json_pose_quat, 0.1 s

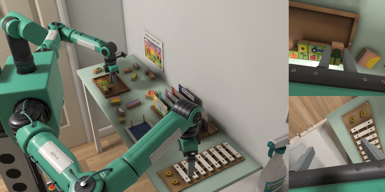R 601 -399 220, 0 0 -100, 0 100 0, 110. L 388 432 75, 1 0 -100, 31 -95 0, 26. Base. Camera 393 -1112 1004, 9 82 -57, 99 -15 -6
{"right": {"position": [0.601, -0.399, 0.220], "rotation": [0.001, 0.000, -1.000, 0.000], "gripper": 0.110}, "left": {"position": [0.388, 0.432, 0.075], "rotation": [0.001, 0.988, 0.155, 0.004], "gripper": 0.026}, "base": [0.000, 0.000, 0.000]}

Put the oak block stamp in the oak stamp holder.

{"right": {"position": [0.601, -0.399, 0.221]}, "left": {"position": [0.388, 0.433, 0.075], "rotation": [0.001, 0.988, 0.156, 0.003], "gripper": 0.017}}
